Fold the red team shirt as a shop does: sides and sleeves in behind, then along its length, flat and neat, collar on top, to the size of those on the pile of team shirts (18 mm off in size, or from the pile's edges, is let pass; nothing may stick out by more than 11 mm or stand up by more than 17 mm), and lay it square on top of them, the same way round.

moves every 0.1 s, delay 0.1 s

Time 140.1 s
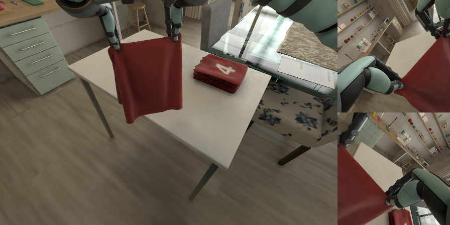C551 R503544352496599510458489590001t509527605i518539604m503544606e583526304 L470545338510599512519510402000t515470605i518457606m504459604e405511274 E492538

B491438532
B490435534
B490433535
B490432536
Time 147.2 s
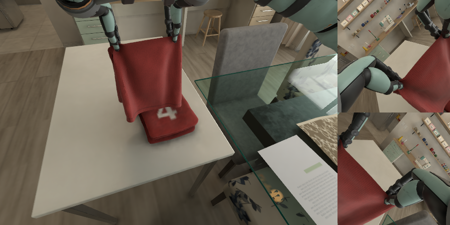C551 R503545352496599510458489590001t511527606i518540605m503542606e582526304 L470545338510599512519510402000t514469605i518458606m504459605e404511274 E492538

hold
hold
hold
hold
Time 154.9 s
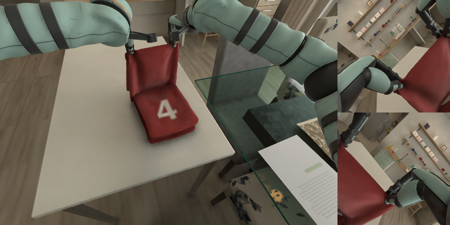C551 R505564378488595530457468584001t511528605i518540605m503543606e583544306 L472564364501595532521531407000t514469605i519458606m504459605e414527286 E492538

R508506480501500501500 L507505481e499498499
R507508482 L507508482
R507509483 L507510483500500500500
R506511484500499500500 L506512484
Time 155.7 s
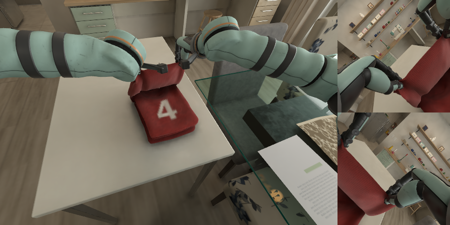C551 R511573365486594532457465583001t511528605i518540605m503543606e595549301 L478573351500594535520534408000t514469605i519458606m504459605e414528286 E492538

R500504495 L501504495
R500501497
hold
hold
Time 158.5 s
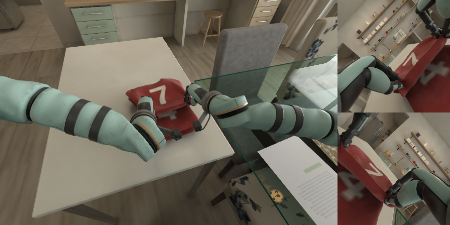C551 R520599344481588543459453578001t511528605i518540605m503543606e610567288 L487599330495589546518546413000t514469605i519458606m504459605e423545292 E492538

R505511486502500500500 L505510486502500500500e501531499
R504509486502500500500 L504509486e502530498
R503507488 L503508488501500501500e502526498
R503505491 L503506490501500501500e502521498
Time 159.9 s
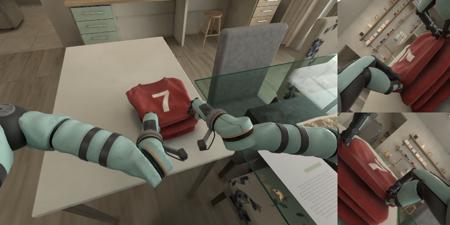C551 R523605337481587546459450577001t511528605i518540605m503543606e613572282 L490605323494587549517549415000t514469605i519458606m503459605e424564290 E492538

R501498496 L501500495e499510497
R502498494 L502500494e500512497
R502498493500500501500 L502500493e501514497
R502498493 L502500493e501514496
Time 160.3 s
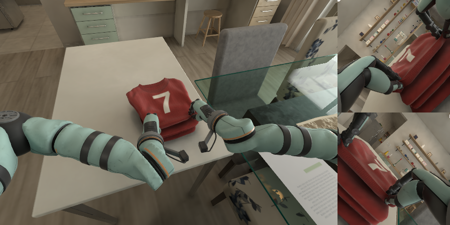C551 R523605336481587546459450577001t511528605i518540605m503543606e614571282 L490605322494587549517549415000t514469605i519458606m503459605e424568290 E492538

R501498493 L502499493e501514495
R501498494 L502499493e501513495
R501498496 L501500494e501511496
R500498497 Le500505498
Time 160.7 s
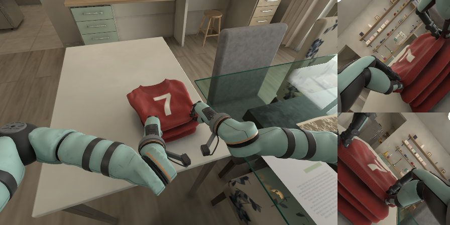C551 R524605333480587546460450577001t511528605i518540605m503543606e616571280 L492605319494587549517549415000t514469605i519458606m503459605e424576287 E492538

hold
hold
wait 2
L499498499
hold
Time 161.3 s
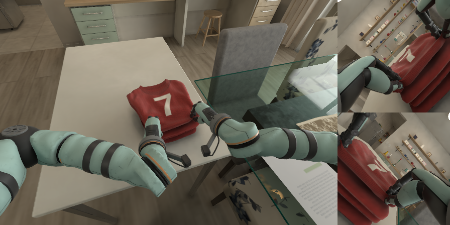C551 R524605333480587546460450577001t511528605i518540605m503543606e616571280 L491604319494587549517549415000t514469605i519458606m503459605e424576287 E492538

hold
L500499498
Rt508545473i495473482m501485490 Lt505459474i495528482m501512492
Rt505531486i498486492m501494495 Lt503473486i497516491m501504496
Rt502508496i499505499m500506498 Lt500496497i499496499m500492499
Rt501496499i500514500m500512499 Lt499508500i499486501m500487501
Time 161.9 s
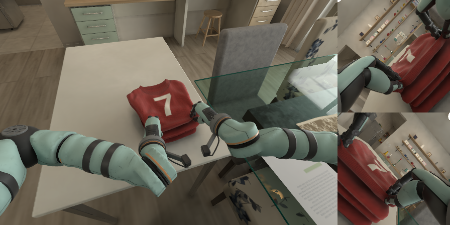C551 R524605333480587546460450577002t511528605i518542605m504544606e616571280 L492604319494587549517549415000t514468605i519456606m504457604e424576287 E492538

Rt502494499i500514499m499512499 Lt499510500i499488499m500487501
Rt501492500i500512499m499510500 Lt499510500i499489498m500489501
Rt501496500i500506500m500504500 Lt499505500i500496499m500496500
Ri500500501m500500501 Lt500501500i500499500m499500500
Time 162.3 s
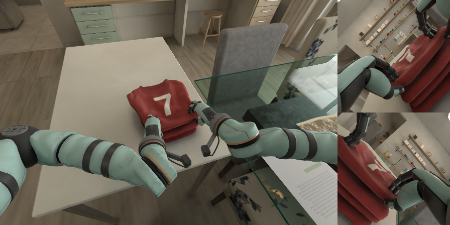C551 R524605333480587546460450577022t513523604i518557604m503557605e616571280 L492605319494587549517549414022t513478604i518443604m504442605e424576287 E492538

Rt500506499i500499500m500499500 Lt500498500i500498501m499500500
Rt501516496i500493498m500496499 Lt501487497i500505499m500503499
Rt502525491i499487495m500493497 Lt502477493i499512497m501507498
Lt503475490i499515495m501508497
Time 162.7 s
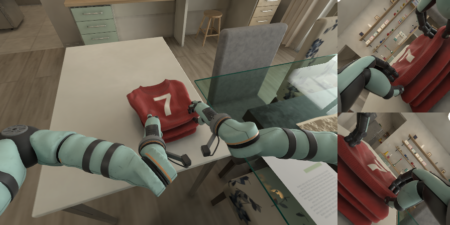C551 R524605333480587546460450577005t514535601i518552603m503554604e616571280 L492604319494587549517549414009t513468602i518447604m503445604e424576287 E492538

Rt501511496i500493498m500496499 Lt502485494i500510497
Rt501505499i500496500m500498500 Lt501493497i500506498m500504499
Rt500501500i500499500m500499500 Lt500498500i500503500m500502500
R501496497t500499501i500499500m500499500 L500497496t500500501i500501500m500501500e501506498
R502493495499500499500t500498501i500500501 L501495494500499499500t500501501m500501500e502512495
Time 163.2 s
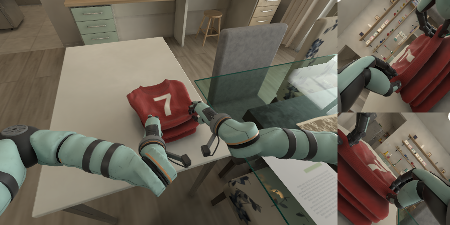C551 R525604333480587546460450577006t513535602i517553604m503554604e616571280 L492604319494587549517549414006t514466602i517448605m504447604e424577286 E492538

R502490493498500499500t500498501i500501500 L502491492499499499500t500502501i501500500
R501487492498500498500t500498501i500501500 L502488492497500499500i500499500m500501500
R501486495496500498500t500498501i500501500 L501486494496500498500t499502500
R500485498494500497500t500498501m500500501 L500485497495500497500t499502500i500499500
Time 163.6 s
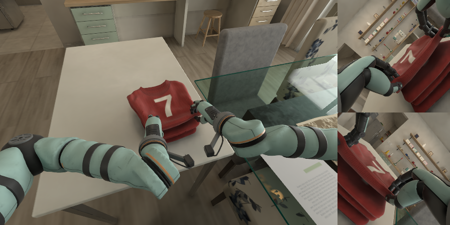C551 R526600331482589542459454579008t513532603i517554604m503553604e617566281 L493600316496589545519545413008t513468603i518447604m504447605e426582284 E492538

R499485499493500497500t499493501m500501501 L499484499493500497500
R499485500492500496500t499492501i500501501m500503501 L499485500492500497500t500508501i500498501m500497501e501496502
R499484500491500496500m500502500 L499485500492499497500e500490505
R498485500492500497500t500496500 L498485500493499497500t500506501e498486507
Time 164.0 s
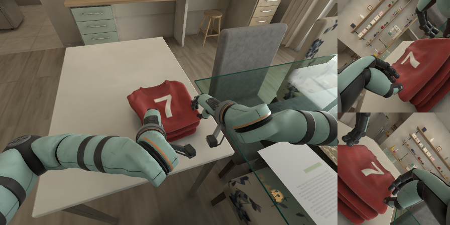C551 R526594330487594531457466584017t512525605i517555605m503555605e615558284 L493594316500594534521533408016t513474604i518445605m504446605e426581285 E492538

R498487500493500497500 L498487499494500497500e496484507
R499490501494500497500 L499490499495500497500e496485506
R499492500 L499492499496500498500e496487504
R499494499498500499500 L499494499e497491502
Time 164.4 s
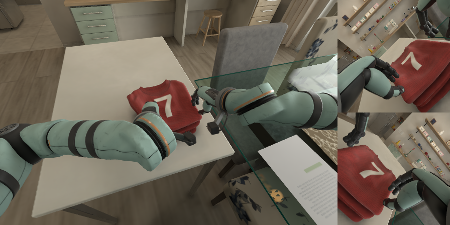C551 R526590331490597524455475586019t512523604i517555606m503555605e614554286 L493591316504596527522526406019t513477604i518445605m504445605e425575287 E492538

Le499496501
hold
hold
hold
hold
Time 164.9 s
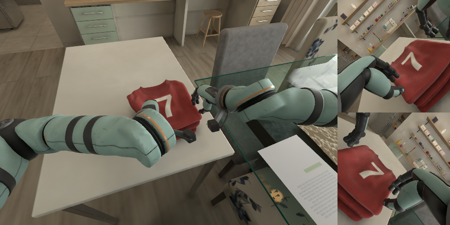C551 R526589331491597522455476586019t512523604i517555606m503555605e614553287 L492590316504597526522524406019t513477604i518445605m504445605e424572288 E492538

hold
R498499499
L499498498
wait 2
R502498501500499500500t500499500i500501500m500501500 L495497498500501500500t500501500i500499500m500498500
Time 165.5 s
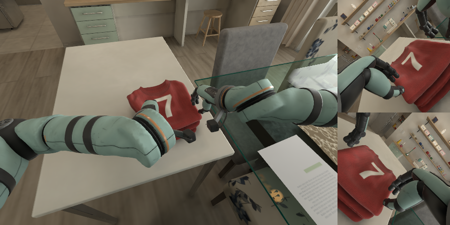C551 R525590331491597522455476586019t512523604i517555606m503555605e613553287 L492590316504597526522524406019t513477604i518445605m504445605e424572288 E492538

R505497503501498501500t500497500i500504500m500504500 L491496498500502501500t500504500i500496500m500496500e489496498
R509496506501497501500 L485496498501502502500e482491497
R513496509501496501500 L479496499501503502500t500503500e477497493
R516497513501494501500 L473496501501505503500i500499500
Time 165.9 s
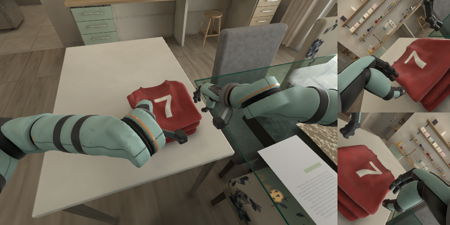C551 R528589333489597523453475584025t512521604i518558606m503558605e616552284 L487589317503596527519526405025t513480604i518442605m504441605e419570288 E492538

R518497517502493502500 L469496503502506504500
R518496519502492502500 L468497505503506504500
R517498519502492502500 L469498507503507504500
R515499520503492503500 L470500510503508503500e466506475
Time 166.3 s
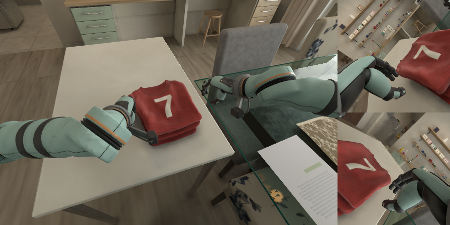C551 R536588341484596523444472578026t512520604i518559606m503559605e621548278 L474588319500596529509529405026t512480604i518441605m504441606e406572281 E492538

R512500520503492503500 L471502512504509501500
R510503521503493503500 L472506514505509500500
R509507522504493504500 L473508516506509500500
R508510523504492504500 L473511518505510499500
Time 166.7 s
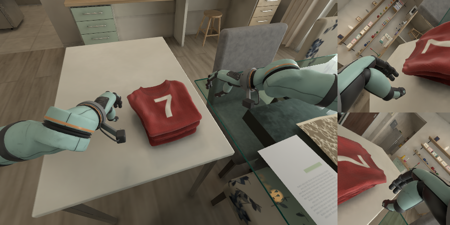C551 R541590351476594525437466570026t512520604i518559606m503559605e622547276 L462590325503594535495535407026t512480604i518441605m504441606e391573269 E492538

R507512524504492503500 L474513520505510499500
R505514525505493503500 L476514521505510499500
R504516525505493503500 L478515521505510499500
R503515524504492504500 L481515522505510498500
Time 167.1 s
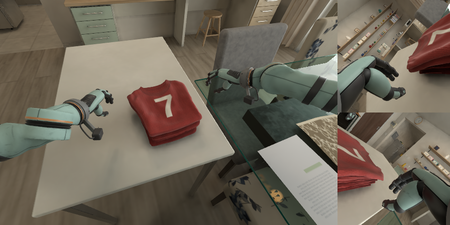C551 R544596362468591527432458560026t512520604i518559606m503559605e620553280 L451596335509591541482542411027t512480604i518441605m504441606e381571257 E492538

R502515522504492504500 L483516523505510498500
R500515522504492503500 L484516524504510498500
R499515521503493502500 L486515524503510498500
R498515520502493502500 L487515523503509498500
